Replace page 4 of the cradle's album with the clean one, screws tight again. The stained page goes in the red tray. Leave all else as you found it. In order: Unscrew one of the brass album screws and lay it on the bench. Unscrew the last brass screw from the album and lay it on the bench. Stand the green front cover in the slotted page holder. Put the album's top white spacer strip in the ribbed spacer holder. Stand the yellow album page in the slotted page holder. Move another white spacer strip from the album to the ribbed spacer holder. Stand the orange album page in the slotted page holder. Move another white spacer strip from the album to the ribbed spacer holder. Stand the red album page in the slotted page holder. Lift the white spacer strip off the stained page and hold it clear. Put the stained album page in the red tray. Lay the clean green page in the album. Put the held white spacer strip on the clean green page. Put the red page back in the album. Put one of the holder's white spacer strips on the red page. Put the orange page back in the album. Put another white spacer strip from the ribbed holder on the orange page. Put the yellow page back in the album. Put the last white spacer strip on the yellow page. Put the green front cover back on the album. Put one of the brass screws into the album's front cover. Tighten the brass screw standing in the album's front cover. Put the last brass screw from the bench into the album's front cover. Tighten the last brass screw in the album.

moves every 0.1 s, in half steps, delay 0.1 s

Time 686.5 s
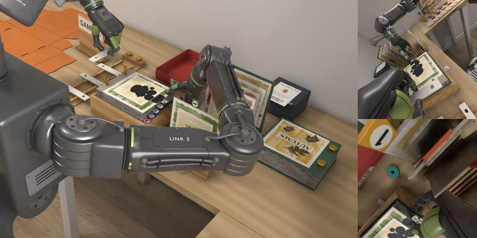C538 R506688514425547546540588475024t515527624i523566626m506566625r490540566l478539560e541650422 L454669548501600500419500559009t518470607i518438609m507455563r490457556l478458551e363625550

R481500511 L464478525
R484494509 L477486516
R490486506 L490492506
R494478502 L496496501
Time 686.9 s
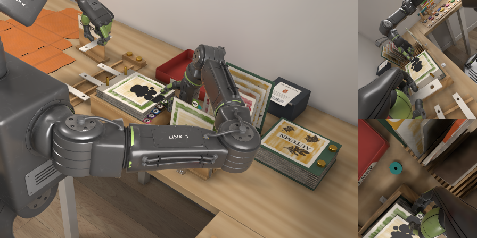C538 R504687516425547546540588475024t515527624i523566626m506566625r490540566l478539560e541650425 L449666551500600500419500559009t518470607i518438609m507455563r490457556l478458551e360625550

R494474500
R490474501 Li502508495
R483476504501500502500
R474482506
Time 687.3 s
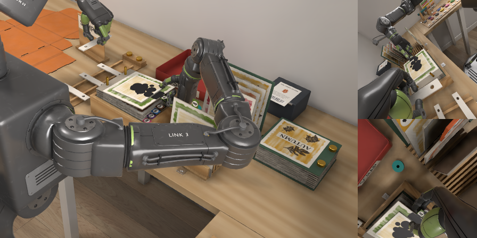C538 R502682517425547547540588475024t515527624i523566626m506566626r490540566l478539560e541648426 L449666551500600500419500559009t518470607i518438608m507455563r490457556l478458551e360625550

R467488504505502506500
R464492501509504511500
R471496496509506514500
R478498495509504514500
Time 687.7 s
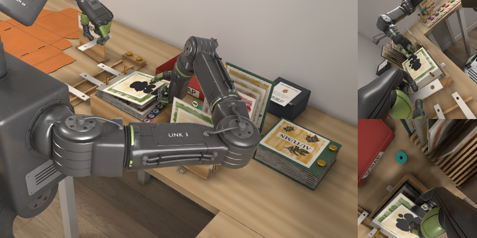C538 R495680518423540551533592478024t515527624i523566626m506566626r490540566l478539560e541650425 L449666551500600500419500559009t518470607i518438608m507455563r490457556l478458551e360625550

R487498497
hold
R499498498
hold
hold
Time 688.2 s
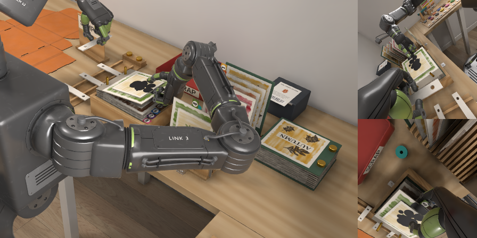C538 R494680518422536552530593480024t515527624i523566626m506566626r490540566l478539560e541651424 L449666551500600500419500559009t518470607i518438608m507455563r490457556l478458551e360625550

hold
hold
R500500497
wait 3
R499500498504502505500t500504500i500493500m500495500
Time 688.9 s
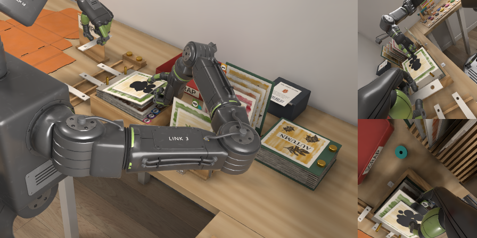C538 R494680518422535552529594480024t515527624i523566626m506566626r490540566l478539560e541651424 L449666551500600500419500559009t518470607i518438608m507455563r490457556l478458551e360625550

R500502497508502509500
R500504497509500514500t500504500i500493499m500494499
R500506497510500515500t500504500i500492499m500494500
R500508497512500514500t500504500m500495500
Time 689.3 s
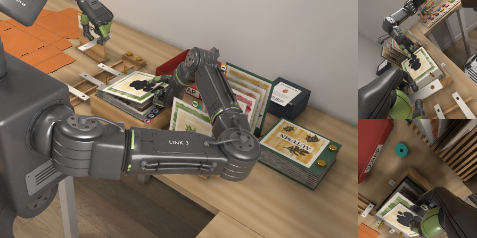C538 R494681517420526554521597485012t515532624i524558625m506559625r490540566l478539560e541655420 L449666551500600500419500559009t518470607i518438608m507455563r490457556l478458551e360625550

R499506498509500511500t500504500i500495500m500496500
R497504500505500506500t500504500i500495500m500495500 L499498498
R497500500503500503500t500504500
R499498498504500507500t500503499i499498499m501500500
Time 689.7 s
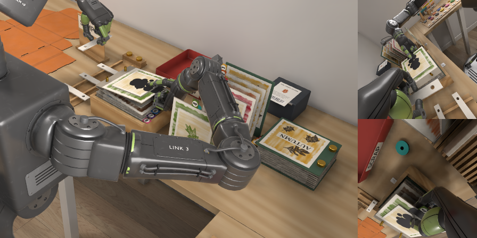C538 R494682517419519555516598490004t515534625i524553626m506553626r490540566l478539560e541657418 L449666551500600500419500559009t518470607i518438608m507455563r490457556l478458551e360625550

R499498498506500510500t501509497i499497498m500498498r500500498l501501498
R499498498509500511500t502515495i498494497m500496497r500500497
R500498500509500511500t502516494m499495497l501500497
R501498502505500509500t501516494i498492497m499494497r500500497l501500497
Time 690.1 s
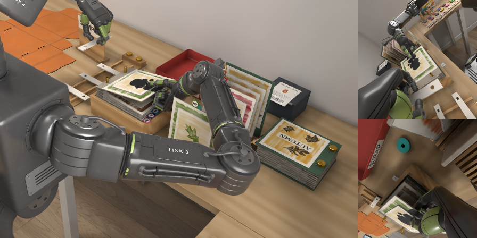C538 R494681518418509556508600495002t515536624i523553625m506553625r490540563l479539557e541660416 L449666551500600500419500559009t518470607i518438608m507455563r490457556l478458551e360625550

R503494503502500506500r500500497
R501492504503500503500l500500498
R500490500r500500497l500500498
R496490495503500503500
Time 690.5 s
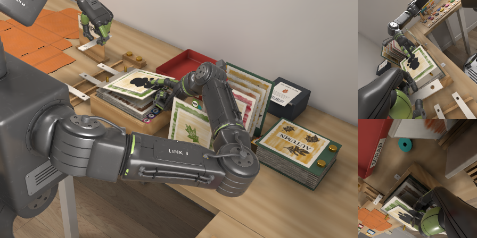C538 R494679518417507556506600496002t515536624i523553625m506553625r490540560l479540554e541660416 L449666551500600500419500559009t518470607i518438608m507455563r490457556l478458551e360625550

R492488491503500503500r500501497l500501498
R495490491
R497490497503500503500
R501488502r500501498l500501498 Li501507497
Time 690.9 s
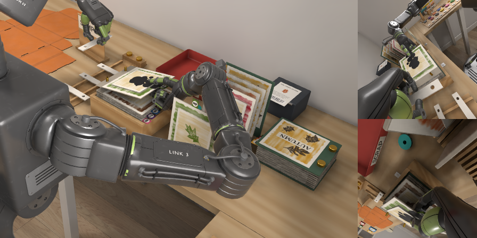C538 R493678517417505556504600497002t515536624i523553625m506553625r490541558l478540553e541660415 L449666551500600500419500559009t518470607i518438608m507455563r490457556l478458551e360625550

R505490506
R504490505501500502500
R501490502503500503500r499502499
R496490495503500503500
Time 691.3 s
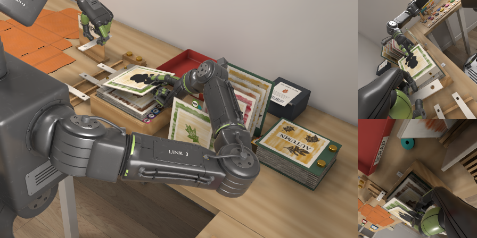C538 R494676518417503556502600498002t515536624i523553625m506553625r490542556l478541551e541660416 L449666551500600500419500559009t518470607i518438608m507455563r490457556l478458551e360625550

R495490491
R495490491501500502500
R496490495
R498490501
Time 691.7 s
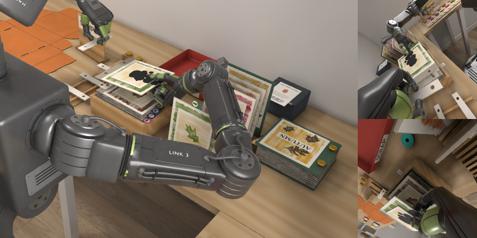C538 R493674517417502556501600499002t515536624i523553625m506553625r489543556l478541551e541660415 L449666551500600500419500559009t518470607i518438608m507455563r490457556l478458551e360625550

R501490504
R501492502
hold
hold
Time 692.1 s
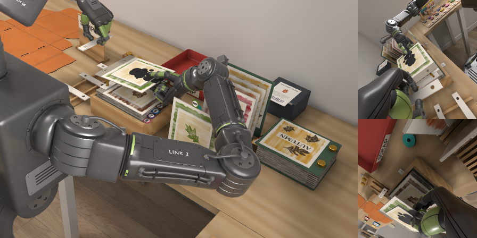C538 R493673518417502556502600499002t515536624i523553625m506553625r489543556l478541551e541659415 L449666551500600500419500559009t518470607i518438608m507455563r490457556l478458551e360625550

hold
R502486499e503486503
R503472500497502497500e504478505
R506452500496502493500
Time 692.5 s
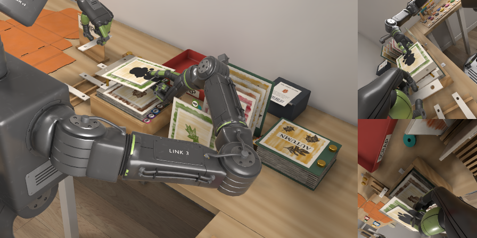C538 R494671518418503557502600498002t515536624i523553625m506553625r489543556l478541551e541657416 L449666551500600500419500559009t518470607i518438608m507455563r490457556l478458551e360625550

R507436502494502490500
R515426511490504485500
R521422522487504482500
R528430539485502479500
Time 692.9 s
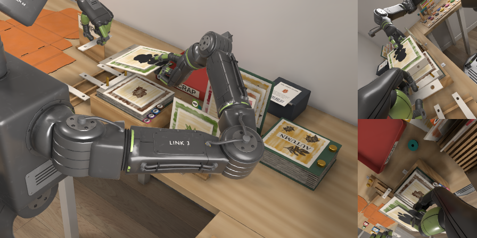C538 R498657521420516558513599491002t515536624i523553625m506553625r489543556l478541551e542647423 L449666551500600500419500559009t518470607i518438608m507455563r490457556l478458551e360625550

R532438551484500477500
R532448554484500477500
R527460548486500480500
R520472536490502485500
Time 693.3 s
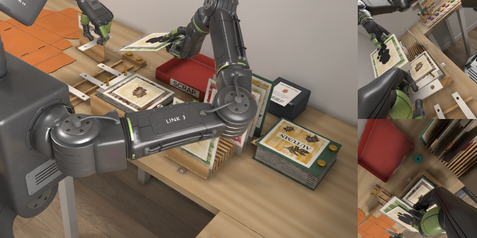C538 R505646533425537554530593478002t515536624i523553625m506553625r489543556l478541551e536635440 L449666551500600500419500559009t518470607i518438608m507455563r490457556l478458551e360625550

R514482522494502490500
R508490509
hold
hold
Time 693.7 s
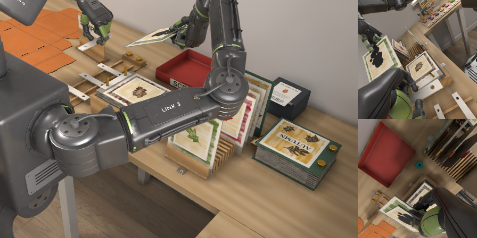C538 R507645535426541554533591476002t515536624i523553625m506553625r489543556l478541551e534631444 L449666551500600500419500559009t518470607i518438608m507455563r490457556l478458551e360625550

hold
B501500500
R499498498 B507500500
B520500500
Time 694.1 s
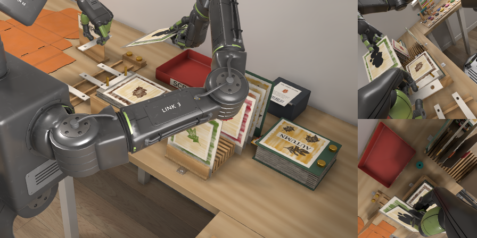C538 R507644535426540554533591477002t515536624i523553625m506553625r489543556l478541551e534631445 L449666552500600500419500559009t518470607i518438608m507455563r490457556l478458551e360625550

B533500500
B543500500
B546500501
B546500501
